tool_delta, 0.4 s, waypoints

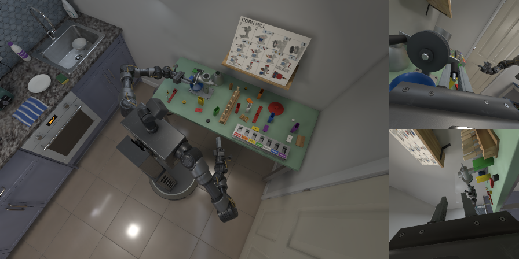R 106 1350 482, -7 -25 97, -14 96 24, 34. L -100 1319 953, 88 0 -48, -46 -26 -85, 17. Base. Camera 1489, -4 92 38, 100 5 0

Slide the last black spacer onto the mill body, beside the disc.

R499500500 L500500512500500500483
